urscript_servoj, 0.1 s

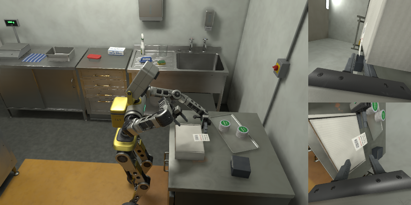R joints 130 22 -104 130 -100 84 18, 389 -58 225, 67 -7 -74, 74 2 67, 56. L joints 79 14 -132 34 -140 -79 -33, 579 31 80, -1 -100 0, 0 0 -100, 26. Torso joints 438. Base. Camera 302 -1320 1308, -7 81 -59, 100 9 0
servoj([2.2753, 0.3836, -1.8226, 2.2760, -1.7430, 1.4598, 0.3221]) # right
rq_move(126) # right
servoj([1.3839, 0.2479, -2.2951, 0.5859, -2.4366, -1.3818, -0.5706]) # left
rq_move(195) # left
set_torso([0.438])
set_base([0.000, 0.000, 0.0000])

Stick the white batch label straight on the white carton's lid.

servoj([2.2752, 0.3846, -1.8227, 2.2765, -1.7434, 1.4596, 0.3219]) # right
servoj([1.3818, 0.2351, -2.2926, 0.5800, -2.4346, -1.3729, -0.5686]) # left
set_base([0.000, 0.000, 0.0001])
